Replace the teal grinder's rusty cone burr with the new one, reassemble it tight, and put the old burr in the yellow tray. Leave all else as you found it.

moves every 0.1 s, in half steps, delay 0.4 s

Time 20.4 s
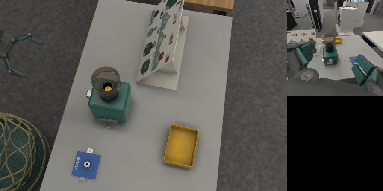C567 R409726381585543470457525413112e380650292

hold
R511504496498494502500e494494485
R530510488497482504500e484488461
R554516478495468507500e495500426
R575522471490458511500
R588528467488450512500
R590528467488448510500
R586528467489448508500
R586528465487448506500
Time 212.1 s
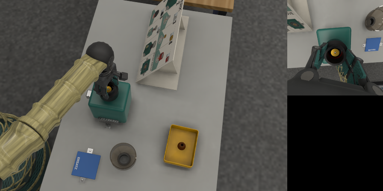C567 R467764374499600499439498421055e405677276

hold
R502502500500500498513
hold
R500500500
hold
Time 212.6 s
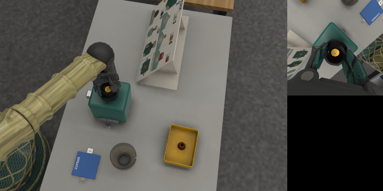C567 R467764374498600500403498476055e400669282

R500498500500498500500
R500500500500466500500
R500500500500422500500
R500500498498396500500
R500498498498390500500
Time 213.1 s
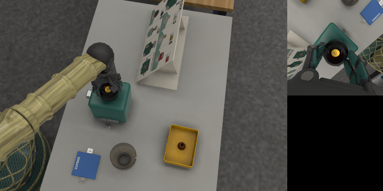C567 R467764374499600500403499476068e400669282

R498498500500388500500
R498500500500388500500
R500500500500388500500
R500500502500388500500
R500500502500390500500
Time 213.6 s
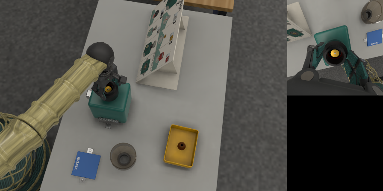C567 R467764374499600499440499420068e405677276

R498500500500392500500
R498500500500394500500
R500500500500396498500
R500500500500394498500
R500500502500392500500
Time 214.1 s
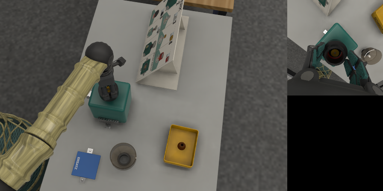C567 R467764374500600499539499408068e411689269

R500500502498394500500
R500500502498394500500
R498500500500394500500
R500500500500394500500
R500500500500394500500
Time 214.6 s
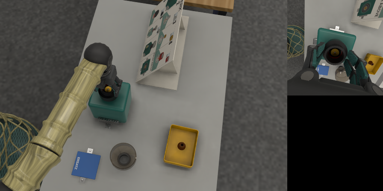C567 R467764374501600500598499482068e415698265

R500500502500394500500
R500502502498394500500
R500500502498394498500
R500500502500394498500
R498500500500394500500e510534498
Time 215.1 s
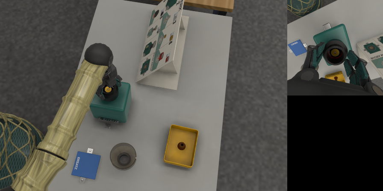C567 R467764374500600501569499573068e418707263

R500500500500400500500
R500502500498434500500
R500500502498474500500
R498500502500496500500
hold
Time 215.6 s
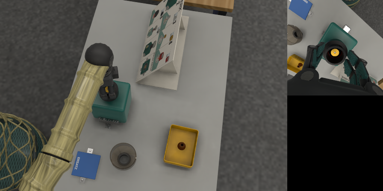C567 R467764374500600501477499597068e421714263

R500500498500500500480
hold
hold
hold
R500500502500506500500
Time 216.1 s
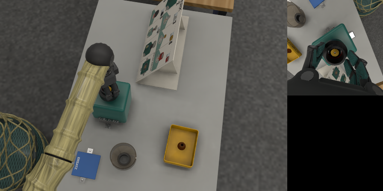C567 R467764374499600501449499586068e422716263

R500500502500540500500
R500500502500580500490
R500500500500602500500
R500500500500606500500
R500500500500608500500
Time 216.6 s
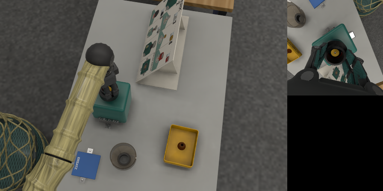C567 R467764374499600501450499587056e422716263

R500500500502606500500
R500500500502606500500
R500500500502606500500e492478501
R500500500502606500500
R500500500502608500500
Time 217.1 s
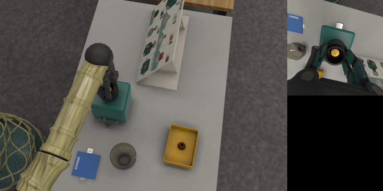C567 R467764374500600501535499593056e420709263

R500500500502606500500
R500500500502606500500
R500500500502606500500
R500500500500606500500
R500500500500606500500
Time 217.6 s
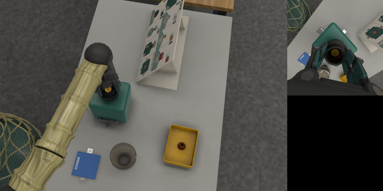C567 R467764374501600500598499521056e417702264

R500500500502608500500
R500500500502608500500
R500500500502608500500
R500500500502610500500
R500500500502612500500
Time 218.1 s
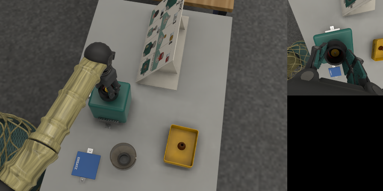C567 R467764374501600499572499430056e413692267

R500500500502612500500
R500500500502612500500
R500500500502610500500
R500500500502612500500
R498500500500602498500
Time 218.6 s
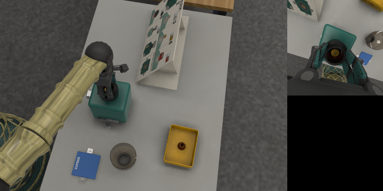C567 R467764374500600498478498402056e408682273

R498500500500560498500
R498500500500520498500
hold
hold
R500500500500500500500
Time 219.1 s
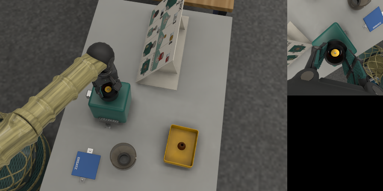C567 R467764374499600500406498467056e401671281

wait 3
R498500500500500500512
hold
hold
R500498500
R500498502500494500500
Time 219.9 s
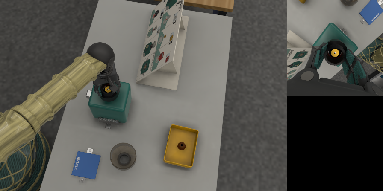C567 R467764374498600500403498477056e401670282

R500500502500456498500
R500502500500414498500
R500500498500392500500
R500500498500388500500
R500500502500388500500
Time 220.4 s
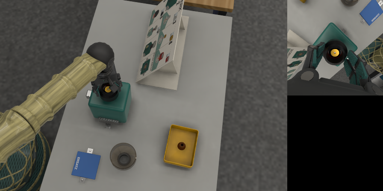C567 R467764374499600500404499472068e401670281

R500500500498390498500
R500500500498390498500
R498500500500388500500
R500500500500390500500
R500502500500394500500
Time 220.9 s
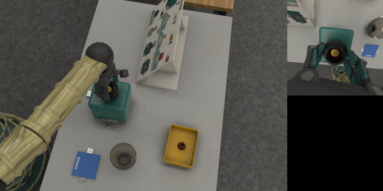C567 R467764374500600499472499404068e407681273

R500500500498394500500
R500500500500394500500
R500502502500394500500
R500502502500394500500
R500500502498394500500
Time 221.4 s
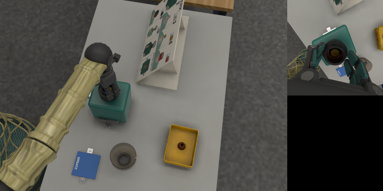C567 R467764374501600500567499426068e413691268

R500498500500394500500
R500500500500394500500
R500502500500394498500
R500502502500394498500
R500500502498394500500
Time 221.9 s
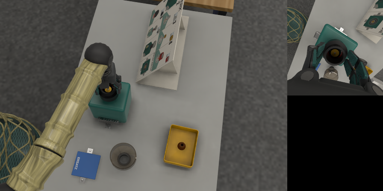C567 R467764374501600500599499516068e417701265

R500500500498394500500
R500500502500394500500e510532498
R498500502500394500500
R498500500498394500500
R500500500498404498500
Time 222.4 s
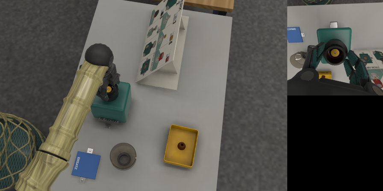C567 R467764374500600501541499591068e419709263

R500500502500442500500
R500500502500480500500
hold
R498500500
R498500500500500500480
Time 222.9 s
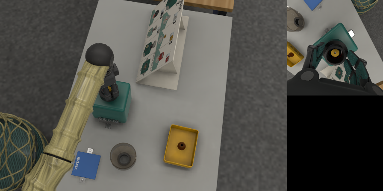C567 R467764374500600501452499588068e421716263

R500500500
hold
hold
R500500500500510500500
R500500500500548500500
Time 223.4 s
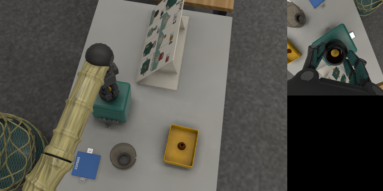C567 R467764374500600501449499586058e422716263

R500500500500588500490e496488499
R500500500502604500500
R500500500502606500500
R500500500502606500500
R500500500502606500500
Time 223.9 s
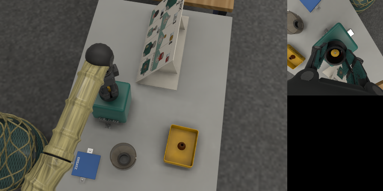C567 R467764374500600501471499596055e421715263

R500500500502608500500
R500500500502606500500
R500500500502606500500
R500500500502606500500
R500500500502606500500
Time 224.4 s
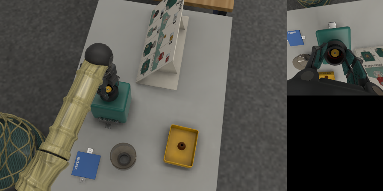C567 R467764374501600500564500577055e419709263

R500500500502606500500
R500500500500606500500
R500500500500606500500
R500500500500608500500
R500500500502608500500
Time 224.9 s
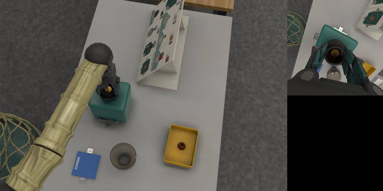C567 R467765374501600500599499488055e416700265

R500500500502608500500
R500500500502608500500
R500500500502610500500
R500500500502612500500e481466515
R498500500502612500500
